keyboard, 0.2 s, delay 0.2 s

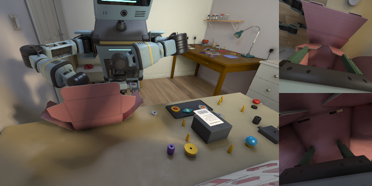R -232 460 556, 18 98 5, -28 0 96, 75. L -94 385 601, -2 100 2, 29 3 -96, 110. Base. Camera 476, 1 49 87, 100 -2 0

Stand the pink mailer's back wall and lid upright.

L> a3 f2 w1 x23
